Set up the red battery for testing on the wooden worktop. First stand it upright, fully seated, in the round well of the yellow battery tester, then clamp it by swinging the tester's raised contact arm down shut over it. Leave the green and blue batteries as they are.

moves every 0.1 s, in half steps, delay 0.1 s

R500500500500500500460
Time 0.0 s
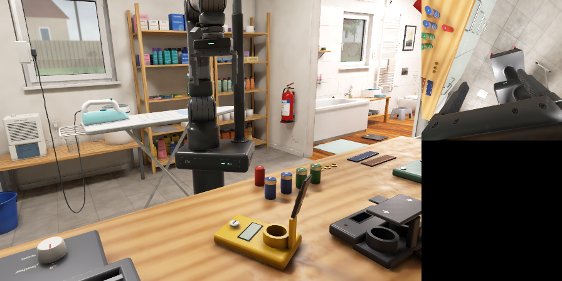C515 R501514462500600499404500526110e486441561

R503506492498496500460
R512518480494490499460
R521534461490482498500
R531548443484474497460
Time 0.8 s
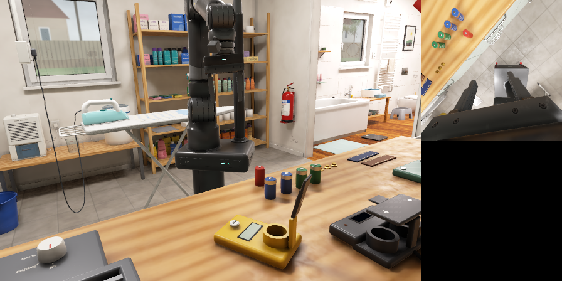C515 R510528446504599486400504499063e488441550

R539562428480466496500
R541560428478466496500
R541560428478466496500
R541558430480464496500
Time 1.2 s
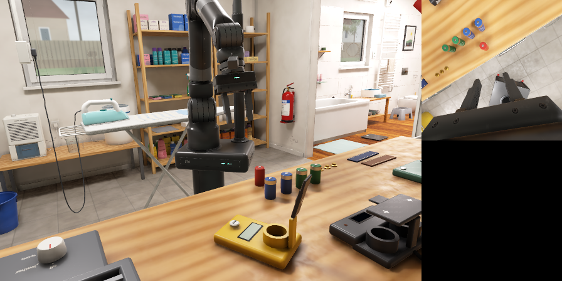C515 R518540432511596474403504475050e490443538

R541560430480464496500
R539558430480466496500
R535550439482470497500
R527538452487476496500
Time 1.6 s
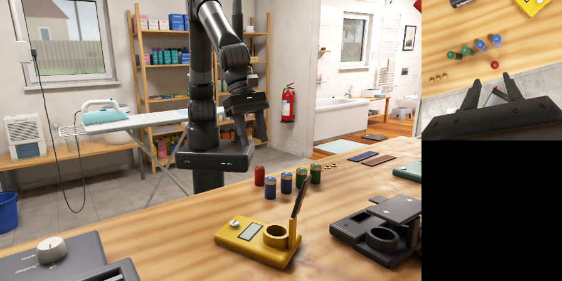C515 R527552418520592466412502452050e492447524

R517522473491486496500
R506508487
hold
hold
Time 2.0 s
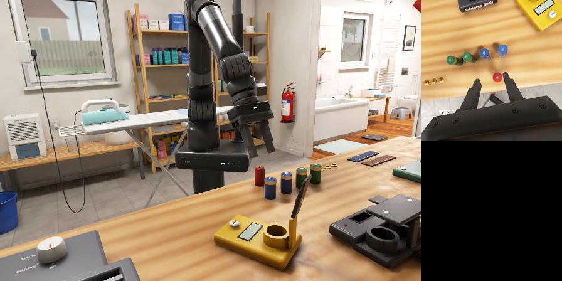C515 R529556413524590464417500445050e491450516

R498502500
R492512497
R487526492
R487542492
R491552494500498502500
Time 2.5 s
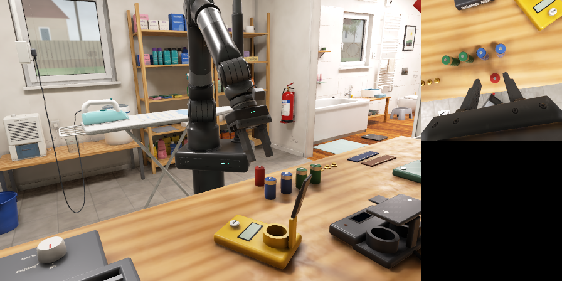C515 R528559412524590464417500445050e490451514

R496548499
R498534500500500500500
R500518502
hold
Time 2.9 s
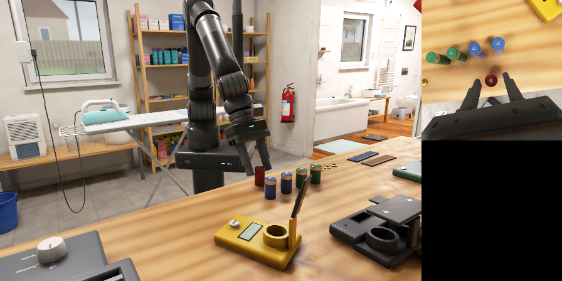C515 R527568412524590464417500444050e490453509

R500500500
R500498498500500500460
R500498500500500500460
R500498500500500500460
hold
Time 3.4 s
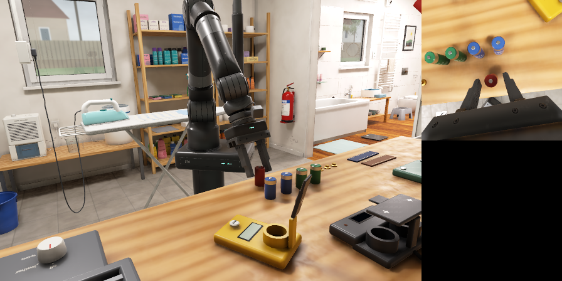C515 R527568412524590464417500444050e490454509

hold
R500500500500500500460
hold
hold
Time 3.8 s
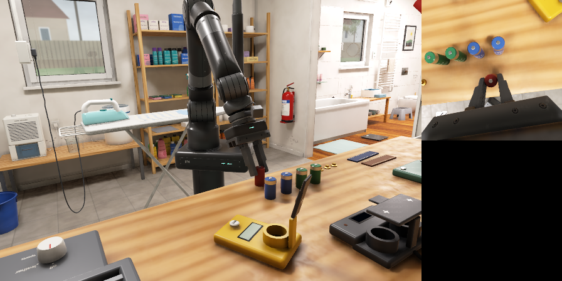C515 R527568412524590464417500444025e490454509

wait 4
R500482500
R500462500
R499428496
R499414486
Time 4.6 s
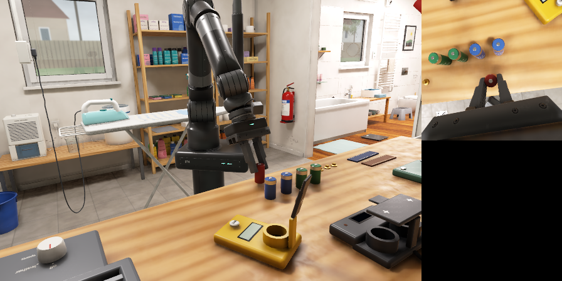C515 R527565412524590464417500444025e490453511

R499422451
R497454414
R495484389
R495498383
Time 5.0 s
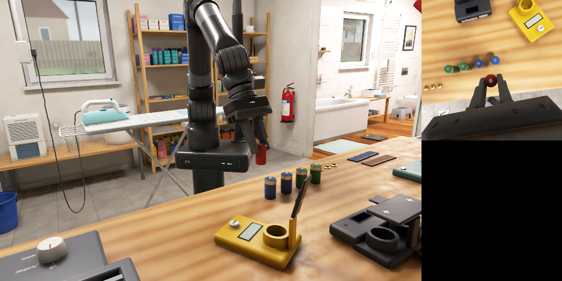C515 R527551403524590464417500444025e490453511

R495504381
R495504381
R495504381
R497504382
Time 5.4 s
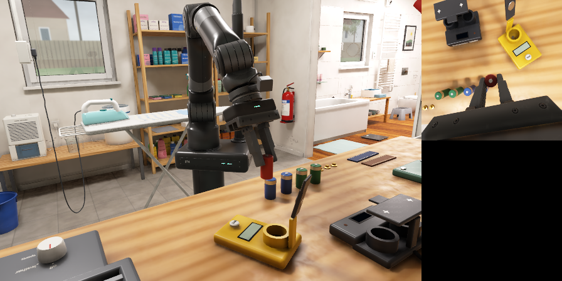C515 R526551379524590465417500444025e491465492

R497504384
R495504391
R495504416
R496502442
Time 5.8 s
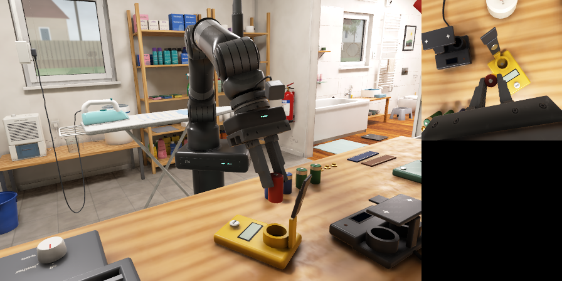C515 R525552356524590465417500444025e493484474

R499498469
hold
hold
hold
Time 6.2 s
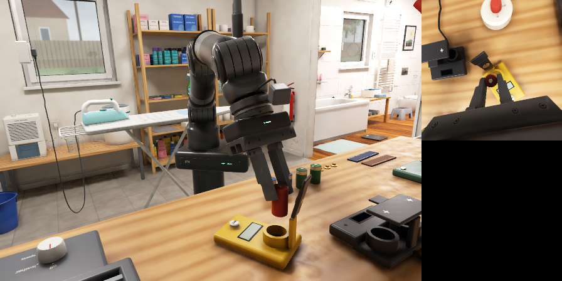C515 R524552348524590464417500444025e494493468

R494510497
R491520494
R491530492
R495532495498502500500
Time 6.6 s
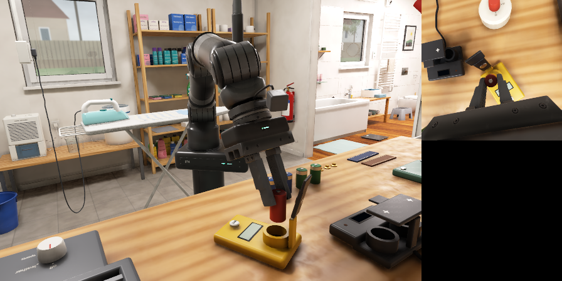C515 R523555347524590464417500444025e494494468

R496534497
R498532500
R500526500
R500518502
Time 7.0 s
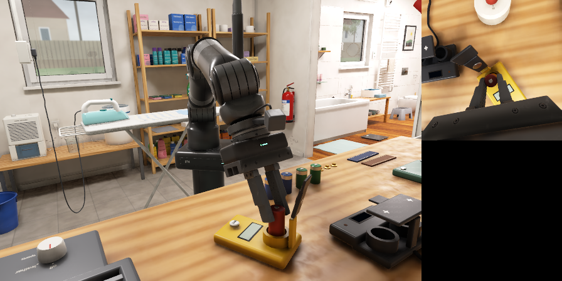C515 R523562347524590463416500445025e493496467

R500508500
R498502500
hold
hold
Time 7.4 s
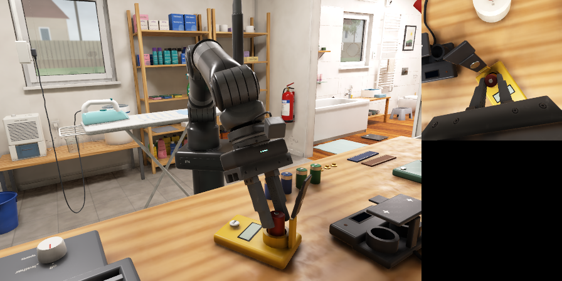C515 R523564347524590463416500445025e493496467

hold
R500500500500500500517
hold
hold
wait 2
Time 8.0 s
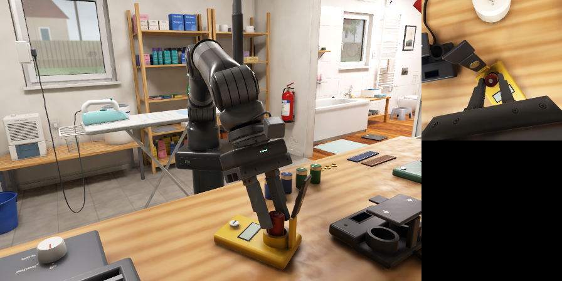C515 R523564347524590463416500445033e493496467

hold
R500496500
R500480500498500498500
R500462500496500497500
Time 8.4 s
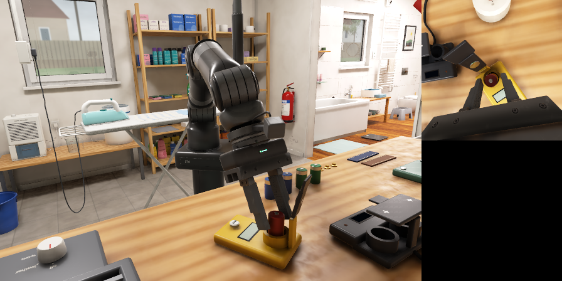C515 R523563347524590463416500445042e493496467

R502436498491500494500
R507418497487500492460
R514398490482500487460
R525394484477500484460
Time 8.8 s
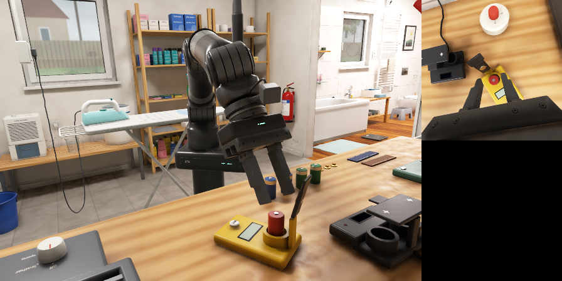C515 R523550346528586457416500445042e491491470

R544414467475500483500
R560450458478500486464
R565492455486500489500
R551514462489500494500
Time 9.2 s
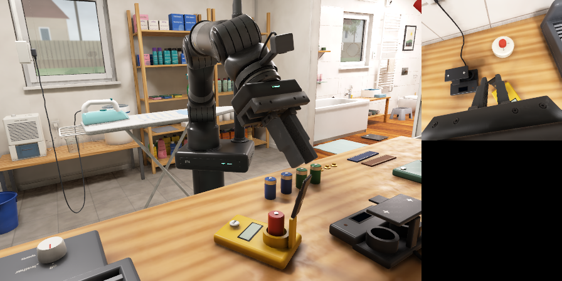C515 R533535340536575445416500445014e492488471

R533532477492500497500
R514534490
R505524497
hold
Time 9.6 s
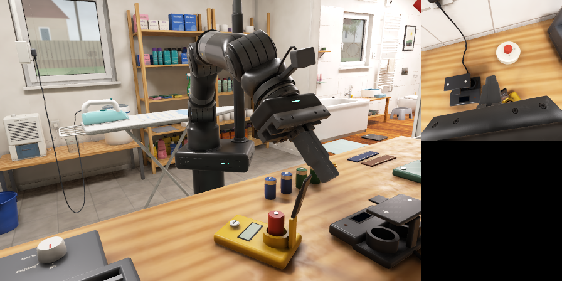C515 R539541336538572442416500445000e495494468

hold
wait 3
R488500510
R474498518502498500500
R461496525
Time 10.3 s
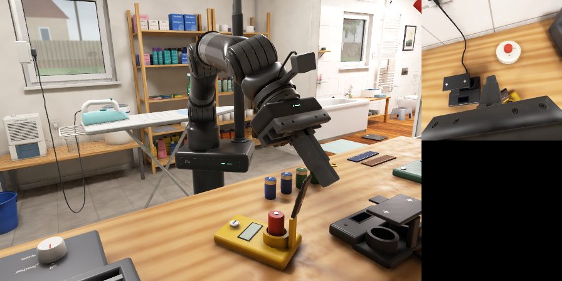C515 R538542336538572442416500445000e494494468

R456500531
R455508535
R456516533e469462527
R458522529e471470523
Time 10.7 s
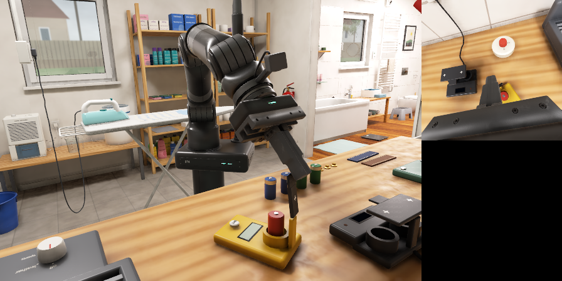C515 R530542342538572442417500445000e487485473

R463528528e470476519
R467536523e472486511
R476538518e477494506
R484536511e484500501
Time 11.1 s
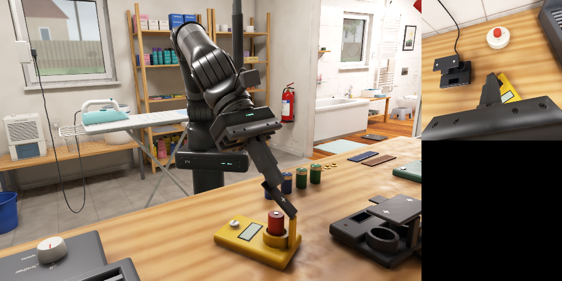C515 R522547347538572442417500445000e482481477

R490532508e488502498
R495526505e492504497
R496518501e494504497
R498510500e498502498
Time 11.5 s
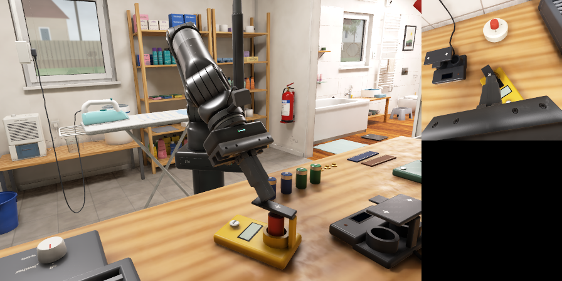C515 R520554349538572443417500444000e479481477

hold
hold
R500484502
R499464504500500498540
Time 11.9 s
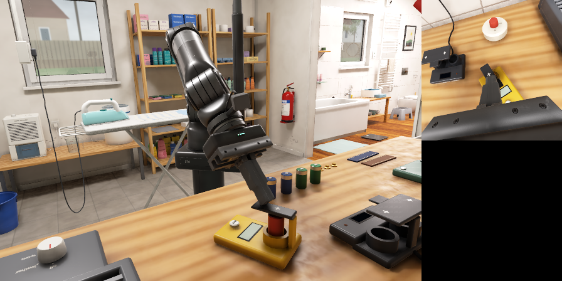C515 R520555349538572442417500445000e479481476

R494434509500500498540
R487420518500500500540
R480406531500500502540
R475408536500500500540
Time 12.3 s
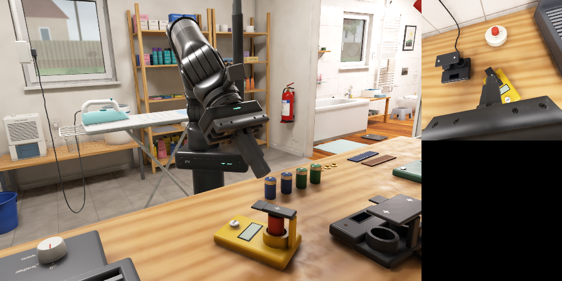C515 R518542352539572442417500445002e478476480

R480424531500500500540
R486450522500500500540
R494476511500500500540
R497490504500500500540
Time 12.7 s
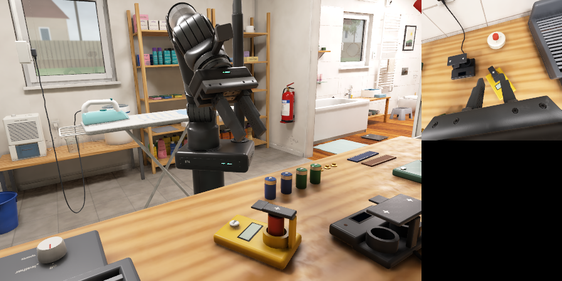C515 R514528357538572442417500445038e477468489

R502500500502500500537
hold
R500500500500500500500
hold
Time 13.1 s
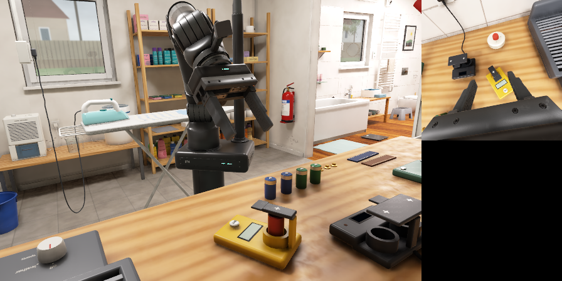C515 R514528358538572443417500445074e477468489

hold
hold
hold
hold
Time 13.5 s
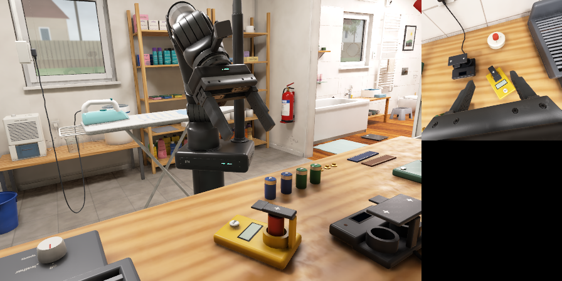C515 R514528358538572442417500445080e477468489

hold
hold
hold
hold
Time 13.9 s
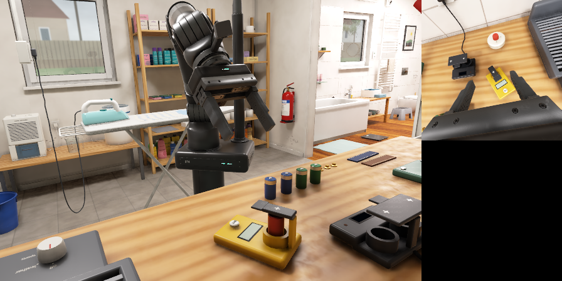C515 R514528358538572442417500445080e477468489

done
